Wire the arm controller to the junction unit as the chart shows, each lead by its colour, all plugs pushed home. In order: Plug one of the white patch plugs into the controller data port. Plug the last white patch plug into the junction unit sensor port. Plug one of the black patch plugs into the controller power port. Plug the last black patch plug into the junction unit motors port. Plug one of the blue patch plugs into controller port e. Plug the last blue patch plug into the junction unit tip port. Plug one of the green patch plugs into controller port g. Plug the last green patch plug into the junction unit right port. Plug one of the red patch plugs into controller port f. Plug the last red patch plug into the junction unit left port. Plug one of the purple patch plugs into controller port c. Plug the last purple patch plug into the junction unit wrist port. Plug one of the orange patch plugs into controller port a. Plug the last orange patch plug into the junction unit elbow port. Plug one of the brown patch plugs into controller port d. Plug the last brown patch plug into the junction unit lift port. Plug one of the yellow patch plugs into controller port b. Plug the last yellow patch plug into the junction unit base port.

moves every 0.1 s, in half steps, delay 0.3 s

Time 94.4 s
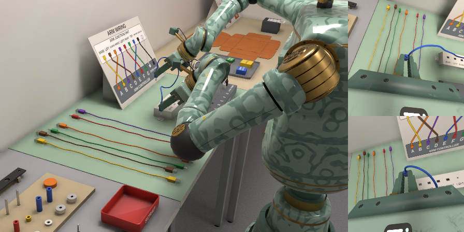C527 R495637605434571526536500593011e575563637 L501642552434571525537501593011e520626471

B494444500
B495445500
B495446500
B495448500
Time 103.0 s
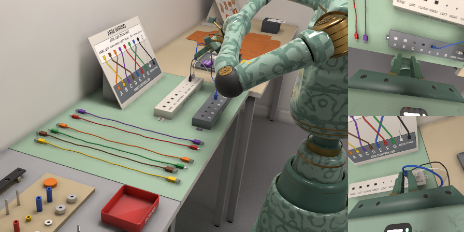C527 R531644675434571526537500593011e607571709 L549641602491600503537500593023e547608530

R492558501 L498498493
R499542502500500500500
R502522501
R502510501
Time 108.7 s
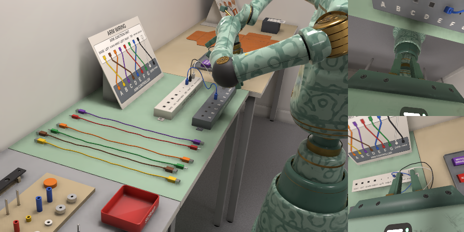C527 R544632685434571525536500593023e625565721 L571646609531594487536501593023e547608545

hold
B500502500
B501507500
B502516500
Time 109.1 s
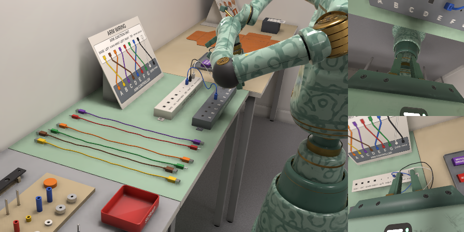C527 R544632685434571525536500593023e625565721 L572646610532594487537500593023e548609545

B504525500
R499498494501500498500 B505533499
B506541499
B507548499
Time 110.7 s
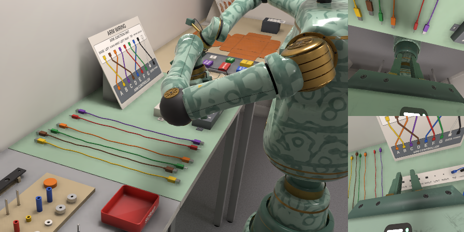C527 R505632614435571526537500593023e584565647 L532646538532594487537500593023e505609471

B505537500
B505529500
B503520500
B501511500
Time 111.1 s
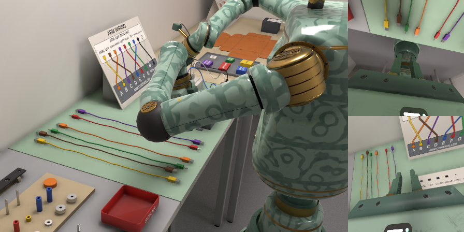C527 R494632595435571526537500593023e574565629 L521646520532594488537500593023e495609454

hold
hold
hold
hold
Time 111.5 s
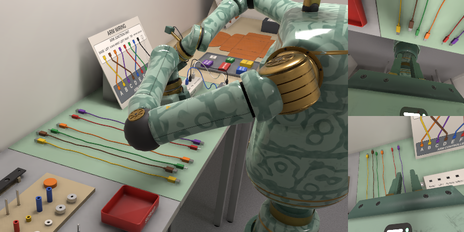C527 R490632588435571526537500593023e571565624 L517646513532594487537500593023e492609449

hold
hold
hold
R498498503485516507500 L502510504499500494500
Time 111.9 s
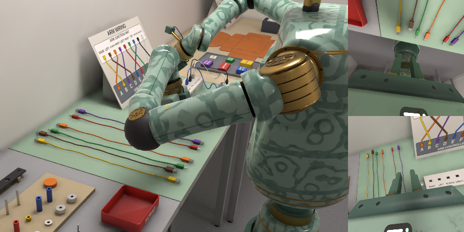C527 R490632589435571526537500593023e571565624 L517646513532594487537500593023e492609449

R495498506468534514500 L500524510495498486500
R495500511454550519500 L499544519489496477500
R494500515443562523500 L500562527488496469497
R494498515437566526500 L500570530487496463500
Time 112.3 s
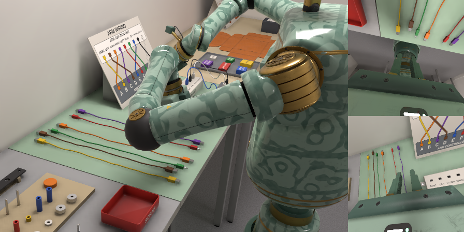C527 R490632589435571526542505591023e572565624 L517647514534593487537499593023e493610450

R492498514436566527500 L499570532487496463500
R492498514437566526500 L501554526490496473500
R492498514439566525500e508518503 L501536516495496484500
R495498511447556521500e506512502 L501518506498498493500
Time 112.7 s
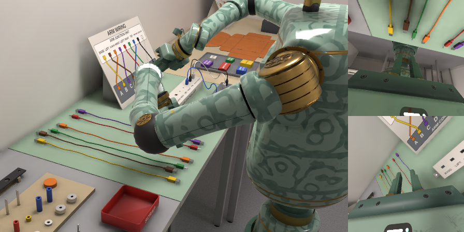C527 R489632592435571526571546553023e574571626 L517660519555581480535500594020e498616458

R494498508457544518500
R498500506477526511500 L500500500502500501500
hold
R501500498500500500500
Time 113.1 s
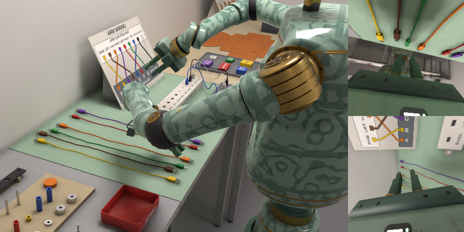C527 R487632595434571525570570484023e577576627 L517669523567570476533501594020e503618467

hold
L500500500e492508497
R501498498 L500508500
L500520497500502500500
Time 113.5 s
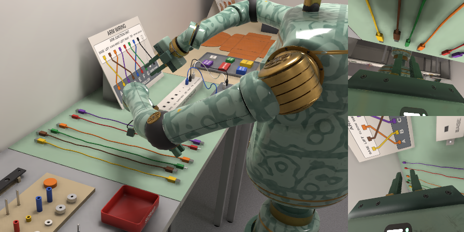C527 R486632596434571526566571475023e577577627 L517669523567571477533500594020e503619467

L501530496500504500500
L502540497500504500500
L501536498500504500500
L500526500
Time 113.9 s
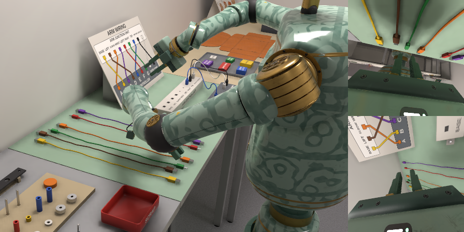C527 R486632596434571526566571475023e577578627 L517673523566571476534500594020e504621468

L500516500
hold
hold
hold
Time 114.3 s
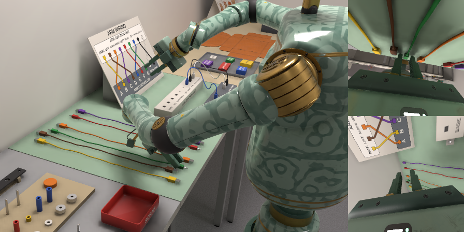C527 R486632596434571526566571475023e577578627 L517679523566570474536500593020e507623471

L501500498
L501500498500500500480
hold
hold
hold
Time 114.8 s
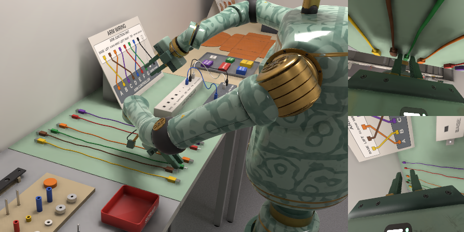C527 R486632596434571526566571475023e577578627 L517679522566571475536500593020e507624470

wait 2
R500500500493506502500 L500488500
R498500499486514505500 L502472501
R498500499479524509500 L505450496500500503500
R498502496468534514500 L512430494502500507500
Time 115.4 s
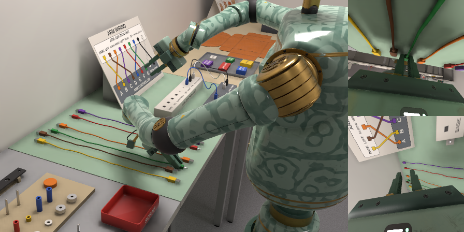C527 R486632596434571526565571472023e577578627 L517678523566571475536500593011e506623470

R498504496459542515500 L519418487505500511500
R497502498455546517500 L529408484507500515500
R495502496454548519500 L533406482507500518500
R495502496454550519500 L535406479506502519500e467454474
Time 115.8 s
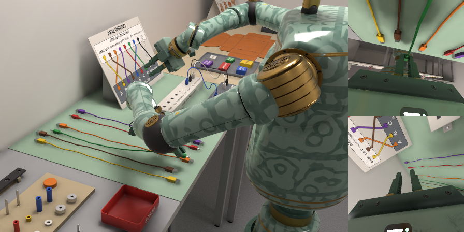C527 R486632595434571526551567447023e577580627 L519667522562574476536500593011e502620465

R497502498454548519500 L538406478506502519500e470450483
R497504498454548519500 L535410479507500520500e471442489
R495504496454548519500 L526426474507504520500e475444489
R492504494457546518500 L514448468505508516500
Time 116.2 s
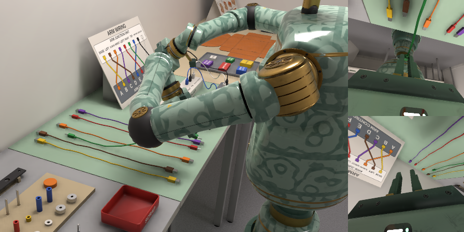C527 R485633595434571525511543410023e576585627 L527644517548586482536500593011e492608456

R484510488461542516500 L495484456505512511500
R472516477469532512500 L477520446502518507500
R454524461481520509500e448520469 L463546438502522504500
R441532449491512506500e433522456 L454560434502524504500e509528430
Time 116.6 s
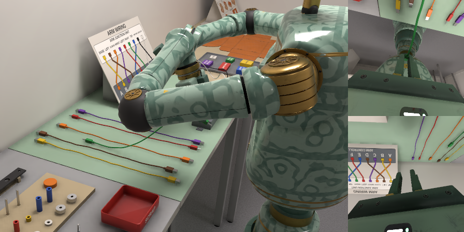C527 R482635593434571525474510404023e574589625 L530633510536592484541500591011e488600451

R433538443e429526445 L451566435502524504500e513528428
R430540439500502500500e427526437 L451568435502524504500
R429540438e430526429 L454564437500524503500e523528435
R427540437e435524423 L459560440500522503500e521518444
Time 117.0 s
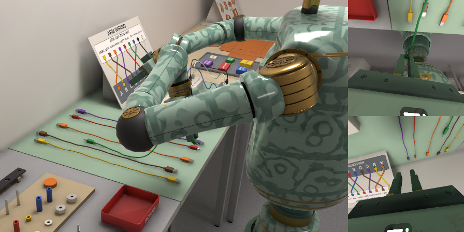C527 R470642583434571526463500407023e561595616 L520646496530593480556499583011e490606436

R427542437e440522416 L467546454502518504500
R433544436e446522411 L476532468500512503500
R438546435e454520407 L487516483500506503500
R449550438e461522404 L496506495
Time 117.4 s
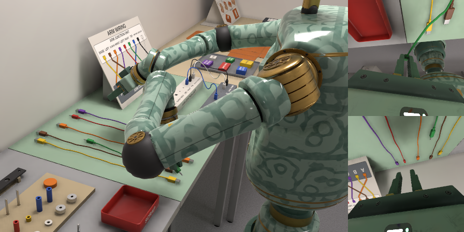C527 R453652569435571527462500408023e546600598 L511659483525594476569500572011e495611423

R464550444e473520416 L500500500
R476542455
R487528471
R496512485
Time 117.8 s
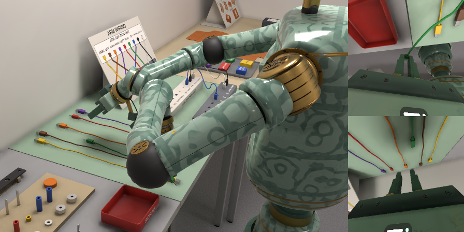C527 R443662557435571527462500408023e539604582 L509661481524594475571500570011e496613421

R499504494500500500500
hold
hold
hold
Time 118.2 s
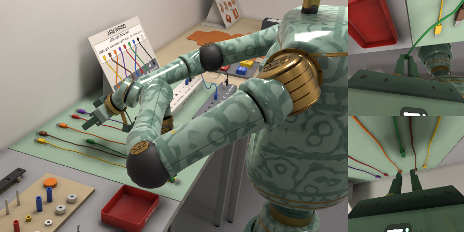C527 R440667552435571527462500408023e536606571 L509661481524594476571500570011e496613421

R504510498
R508522496502502501500
R513534492502504501500
R514542491500504500500
R510542493
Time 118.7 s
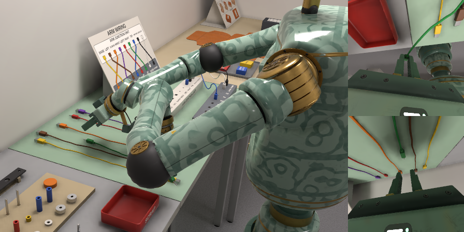C527 R440668552435571527462500408023e536607570 L509661481524594476571500570011e496613421

R505534496500502500500
R504522498
R503510500
hold
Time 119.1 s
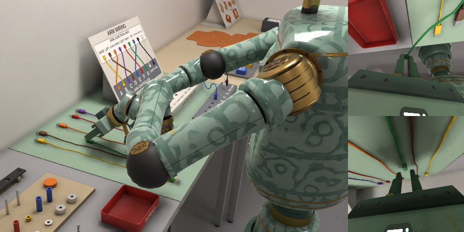C527 R442677550435571529460500409023e538611566 L509661481524594476571500570011e496613421

hold
R500500500
R500500500500500500477
hold
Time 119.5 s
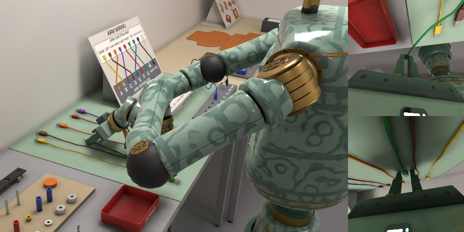C527 R443680550435571529459500409023e538613564 L509661481524594476571500570011e496613421

hold
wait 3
R503488500 L496498502503498502500
R507472498 L490496507505496506500
R512452497504496498500e497480545 L481492513508492513500
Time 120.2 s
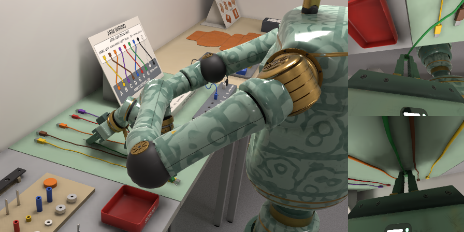C527 R443680550435571529459500409011e538613563 L509661481524594476571500570011e496613421

R518438499510490497500e497474552 L471490519511488518500
R523434502519480491500e500470554 L464488526515484523500
R526440509531466485500e501466553 L461486526517484527500
R527452514544452480500e501462553 L458486526519484529500
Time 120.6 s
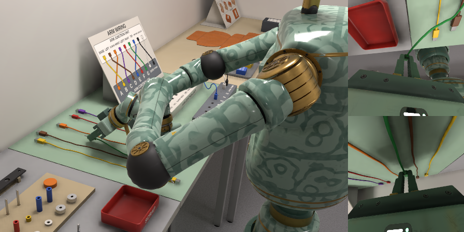C527 R444674549435570529460501408011e538611569 L506660482519596480569501573011e496613421

R529464518553444479500e502458548 L457486528517482527500
R529470521555440476500e503454544 L457484528517482527500
R528470523556438474500e504450542 L458482526519482529500
R529470521558438475500e504448538 L459484525520482527500
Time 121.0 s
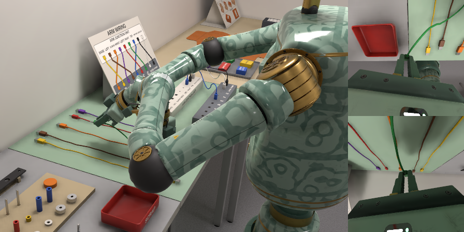C527 R451661551434570528492530405011e538601584 L496657489500600495557504582011e498615420

R529470521558438475500e505446534 L458484526518484526500
R529470524556438474500e508442533 L465482531516486526500
R530470527556438474500e511442533 L475484534514488525500
R532472534558438475500e514442532 L488484541511492523500
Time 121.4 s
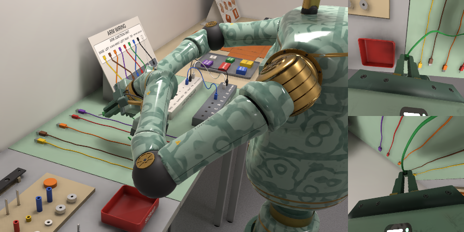C527 R457654556433570527540564434011e540590593 L487654495480598508544502590011e500619420

R533474539557440477500e518442533 L497484545509496519500
R534474545557440477500 L503486547509500519500
R535474548559440477500 L507488548507500518500
R535474548559438477500 L509486549507500518500
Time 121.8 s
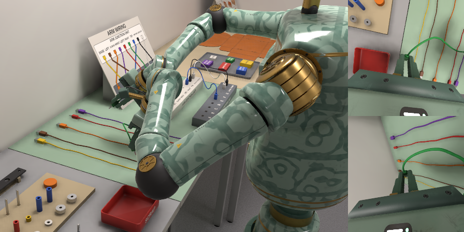C527 R464648563434571525571570492011e543577601 L482650503462591515537500593011e501622427

R535476548557440477500 L509486549507500518500
R533476549557440477500e540468537 L508486550507500518500
R533476546555442479500e545486540 L509484549505500516500
R529478538547450483500e541490535 L509484549505500516500
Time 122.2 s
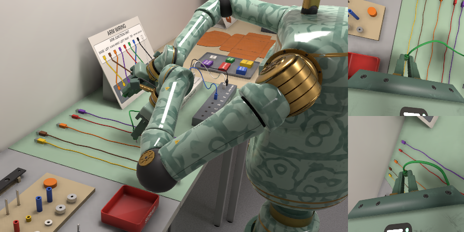C527 R472643573434571525570547554011e549565608 L483647514450584520537500593011e501624436

R524484532538460486500e531490522 L507486548508502516500
R513490519524476491500e521500518 L506490539508500513500
R506494509514488495500e512506511 L506490529505500511500
R504498505 L503494520502500507500
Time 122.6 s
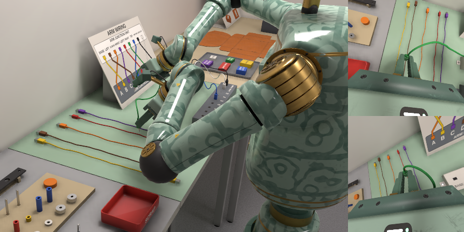C527 R478638583434571525544510589011e558562615 L485644525440577523537501593011e502625446

R502496501 L502494511502500504500
L503498502
hold
hold
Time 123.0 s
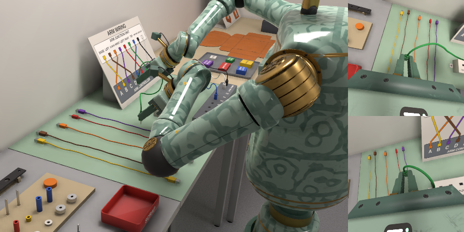C527 R479637585434571526536500593011e560563617 L485642531435572525536500593011e502626451

hold
hold
hold
hold
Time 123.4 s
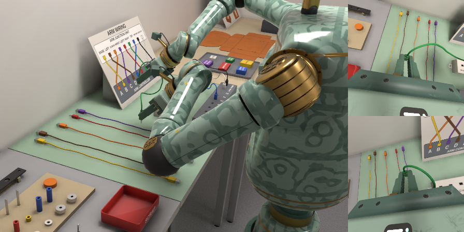C527 R480637585434571526536500593011e560563617 L486642531434571526537500593011e502626451

hold
L501498498
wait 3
B500498500
B499493500
B498487500
B498482500
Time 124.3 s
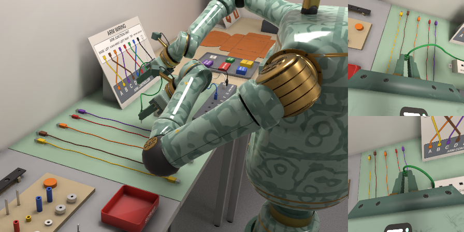C527 R480637585434571526536500593011e560563617 L486642531434571526536500593011e502626451

B498477500
L500500500 B497472500
B496467500
B495463500
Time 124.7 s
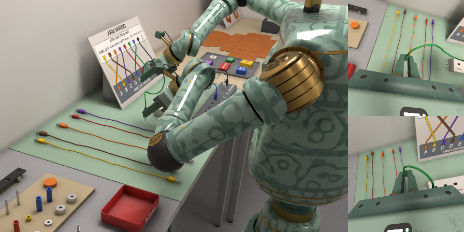C527 R483637591434571526536500593011e562563621 L489642537434571526537500593011e505626455

B495459500
B495456500
B495453500
B494450500
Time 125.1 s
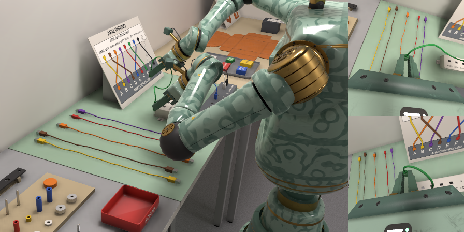C527 R491637606434571526536500593011e572563638 L497642553434571526537500593011e514626472

B494447500
B494446500
B493445499
B493445499
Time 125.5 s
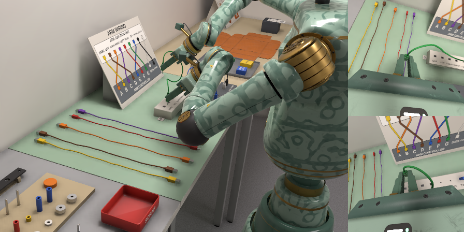C527 R502637626434571526536500593011e582563658 L508642573434571526537500593011e525626492

B493444500
B493444500
B494445500
B494446500
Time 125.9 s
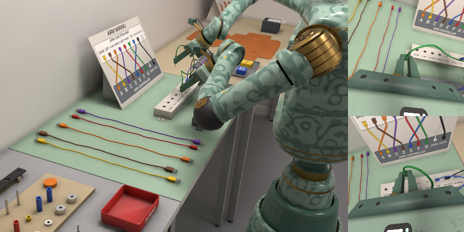C527 R514637648434571526537500593011e594563680 L520642595434571526537500593011e537626514

B494448500
B494451500
B495454500
B495456500
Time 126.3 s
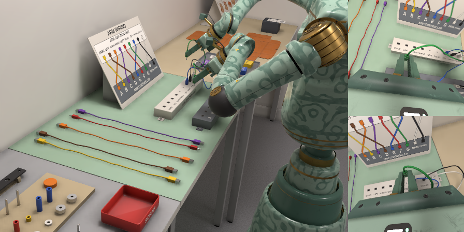C527 R526637670434571526537500593011e606563702 L532642616434571526537500593011e548626536

B495460500
B496464500
B496469500
B497473500
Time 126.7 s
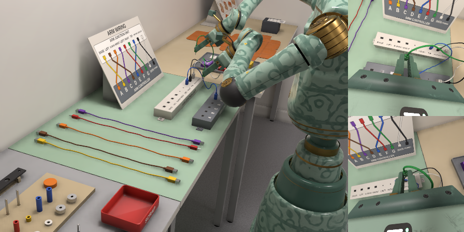C527 R535637687434571526537500593011e615563719 L541642634434571526537500593011e558626553

B498478500
B498483500
B498488499
B499493500
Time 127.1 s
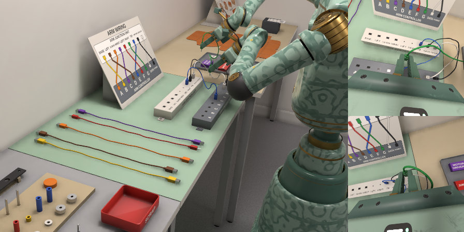C527 R541637697434571526537500593011e620563728 L546642644434571526537500593011e562626562

hold
hold
hold
hold
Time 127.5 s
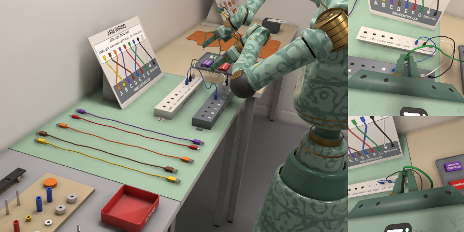C527 R543637701434571526537500593011e623563733 L549642648434571526537500593011e565626567

hold
hold
hold
R507506508 L516504505
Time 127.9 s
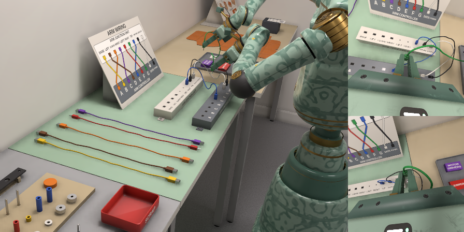C527 R543637701434571526537500593011e623563733 L549642648434571526537500593011e565626567

R515514516 L536510509
R522522524 L560520517
R526526529e531528525 L576528521
R523524527e529532521 L569544518
R517518520e526526519 L548558513502498501500
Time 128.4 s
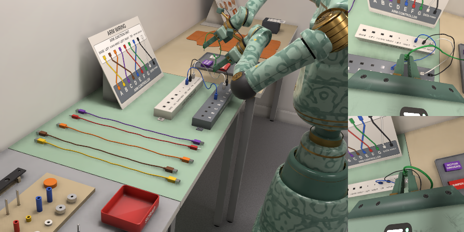C527 R545640704434571526537500593011e626565735 L554644649435571526537500593011e569630570

R509508509 L519562509
L492560507
L474538508
R500500500 L467512511
